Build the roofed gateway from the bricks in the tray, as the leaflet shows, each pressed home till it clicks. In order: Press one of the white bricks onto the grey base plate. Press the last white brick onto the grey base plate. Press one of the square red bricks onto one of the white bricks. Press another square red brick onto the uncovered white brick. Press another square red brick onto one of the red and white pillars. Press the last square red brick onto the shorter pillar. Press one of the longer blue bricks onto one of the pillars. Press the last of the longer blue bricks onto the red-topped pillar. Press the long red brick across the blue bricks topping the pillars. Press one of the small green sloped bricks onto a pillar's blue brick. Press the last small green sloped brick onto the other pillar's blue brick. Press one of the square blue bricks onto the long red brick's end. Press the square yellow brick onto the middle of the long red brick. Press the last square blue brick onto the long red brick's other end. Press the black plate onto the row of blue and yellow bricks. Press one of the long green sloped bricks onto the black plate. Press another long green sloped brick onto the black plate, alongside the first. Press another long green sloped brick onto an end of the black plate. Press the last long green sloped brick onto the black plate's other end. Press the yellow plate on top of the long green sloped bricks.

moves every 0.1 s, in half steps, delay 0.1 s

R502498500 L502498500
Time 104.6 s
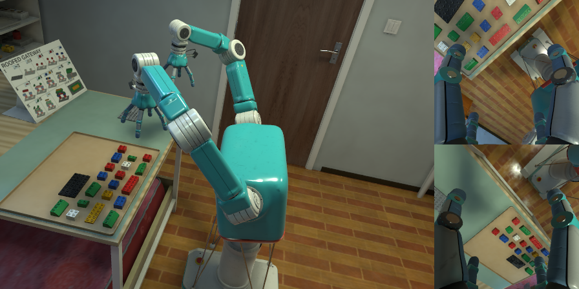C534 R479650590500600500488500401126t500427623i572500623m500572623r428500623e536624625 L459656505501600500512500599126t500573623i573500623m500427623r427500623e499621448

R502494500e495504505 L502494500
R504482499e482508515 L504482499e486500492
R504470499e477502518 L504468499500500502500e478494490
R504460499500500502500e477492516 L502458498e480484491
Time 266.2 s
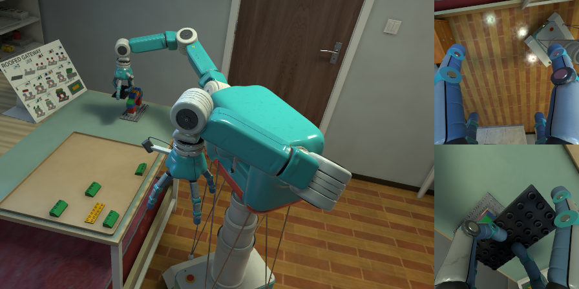C534 R416690635501600499402501517014t500491613i576500621m500519613r425500622e486621634 L498630392501600500454500589126t500573623i573500623m500427623r427500623e565601383

R518508610
R516514590
R512518568
R508520542
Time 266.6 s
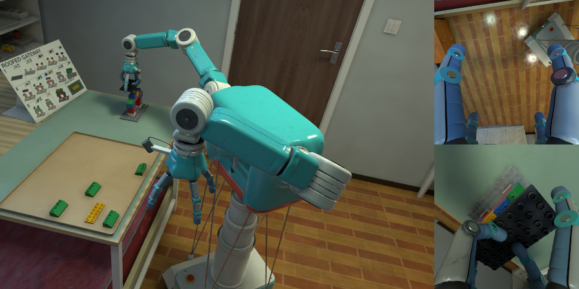C534 R419692657501600499402501517014t500491613i576500621m500519613r425500622e486622635 L498630392501600500454500589126t500573623i573500623m500427623r427500623e565601383

R504526518
R501524504
R502514499
R502506499
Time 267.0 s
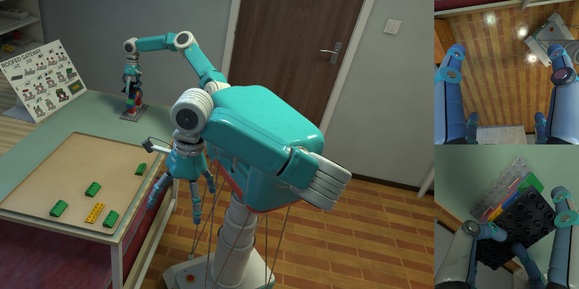C534 R420697660501600499402501517014t500491613i576500621m500519613r425500622e485625636 L498630392501600500454500589126t500573623i573500623m500427623r427500623e565601383

hold
hold
hold
R512498498499498503500
R522500497498498505500
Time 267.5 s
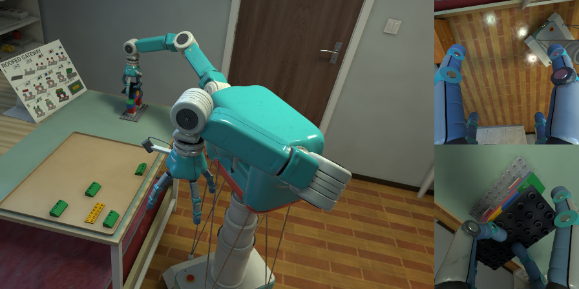C534 R420698660501600500402501517014t500491613i576500621m500519613r425500622e485625636 L498630392501600500454500589126t500573623i573500623m500427623r427500623e565601383

R523500499
R516502499
hold
R503500501
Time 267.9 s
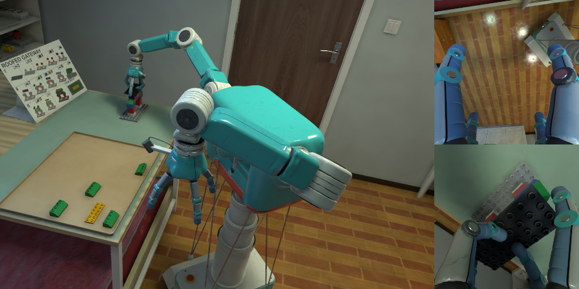C534 R424699659499600498401499516014t500491613i576500621m500519613r425500622e487620635 L498630392501600500454500589126t500573623i573500623m500427623r427500623e565601383

R502502499
R502504499
R502508499
R501510502
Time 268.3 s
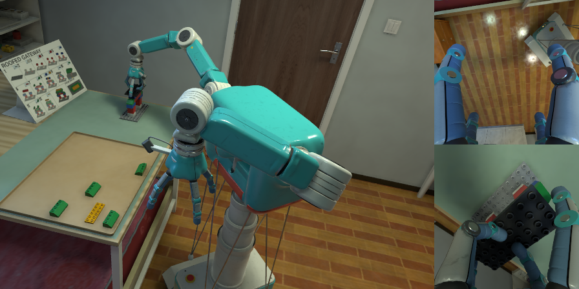C534 R424700659499600498401499516014t500491613i576500621m500519613r425500622e487620635 L498630392501600500454500589126t500573623i573500623m500427623r427500623e565601383

R503516501
R503526501
R503534501
R503540501t500506497i502500499m500490496r497500499
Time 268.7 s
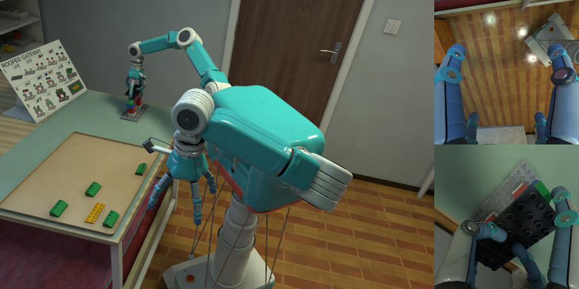C534 R424701659497600499401498517015t500491611i576500621m500519612r425500622e487621635 L499630392501600500454500589126t500573623i573500623m500427623r427500623e565601383

R501542502497500492500i504500498r494500498
R501544502496500489500i506500497r493500497
R503538501497500499500
R503538501501500508500
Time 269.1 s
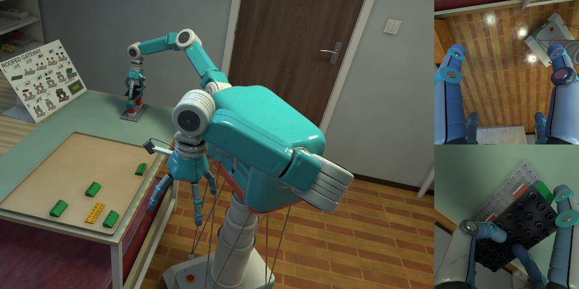C534 R424702659499600499401500517015t500490610i580500620m500519610r419500620e486623636 L499630392501600500454500589126t500573623i573500623m500427623r427500623e565601383

R503538501497500499500i503500499r498500498
R501536502495500487500
R501526502497500491500
R503514501498500501500
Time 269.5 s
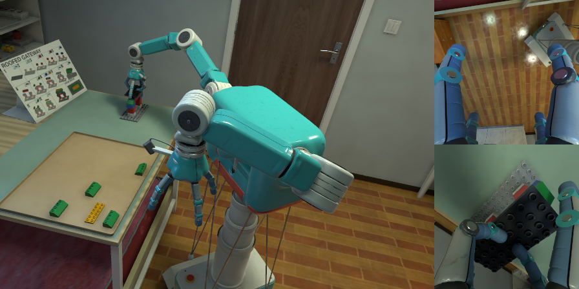C534 R424702659499600499401499517015t500491610i584500618m500519610r417500618e486623636 L499630392501600500454500589126t500573623i573500623m500427623r427500623e565601383

R503504501499500503500i501500499r499500500
R503496501
hold
hold
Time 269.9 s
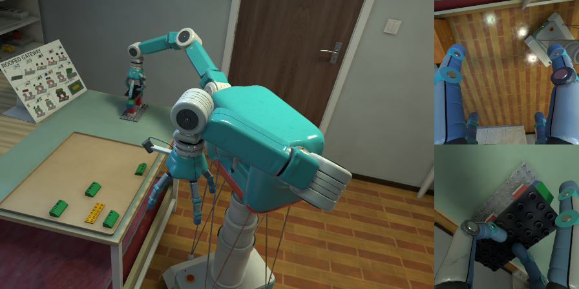C534 R424701659498600498401499517015t500491612i585500617m500519612r415500617e487621635 L498630392501600500454500589126t500573623i573500623m500427623r427500623e565601383

hold
R500498500t500503498m500495498
R500496500t500499500m500499500
R500492500t500498500m500502500
R500486500t500497500m500503500
R502470499t500497500m500504500
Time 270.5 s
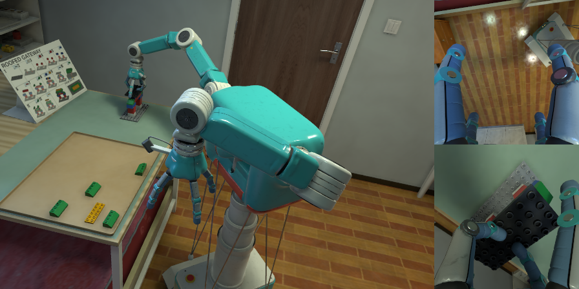C534 R424700659499600498401499517016t500490612i585500617m500520613r416500617e487621635 L498630392501600500454500589126t500573623i573500623m500427623r427500623e565601383

R502458493t500493499i503500498m500500499r496500497
R503454465500494500500t500495499i507500495m500497499r492500495
R508460430500486500500i508500494m500495499r491500493
R509474397500480500500i507500494r492500494
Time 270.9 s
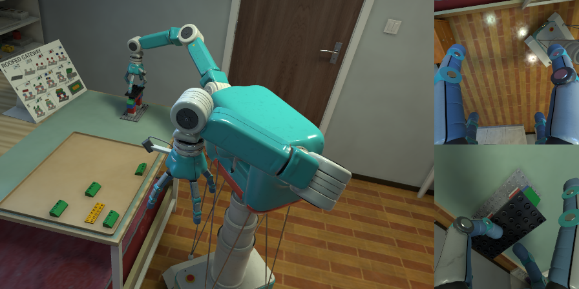C534 R424692654499600498401499514023t500484611i589500614m500520612r411500614e489616634 L498630392501600500454500589126t500573623i573500623m500427623r427500623e565601383

R511488376500474500500i505500496
R510498368500472500500r497500497
R509502366500470500500r499500499
R511504365499470498500i501500499
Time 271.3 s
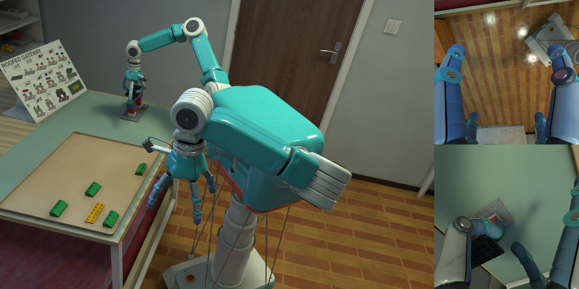C534 R426690627499600499400499494020t500483611i596500609m500517611r405500609e493608631 L498630392501600500454500589126t500573623i573500623m500427623r427500623e565601383

R512508367497472499500
R512512367497472499500
R510512368500470500500
R510514370500470500500
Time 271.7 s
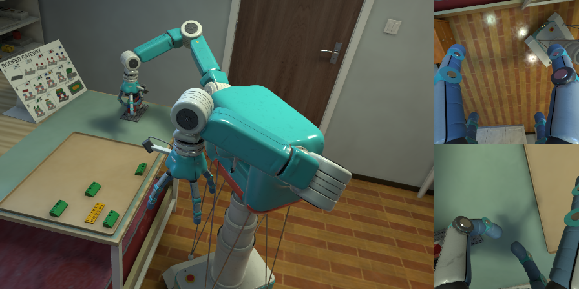C534 R429693599500600499404500473020t500483611i596500608m500517611r404500609e490612632 L498630392501600500454500589126t500573623i573500623m500427623r427500623e565601383

R510514370498470501500e425634504
R510514368497472499500e414634478
R509514366500472500500
R512514367500470500500
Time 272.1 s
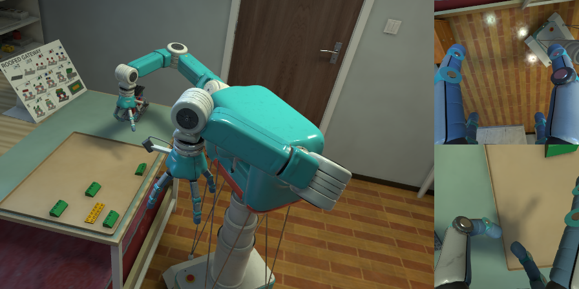C534 R431696570500600498412499453020t500483611i596500608m500517611r404500609e474638632 L498630392501600500454500589126t500573623i573500623m500427623r427500623e565601383

R512514367500470500500
R512514369500470500500
R514514366500470500500
R514514366500470500500e443528382
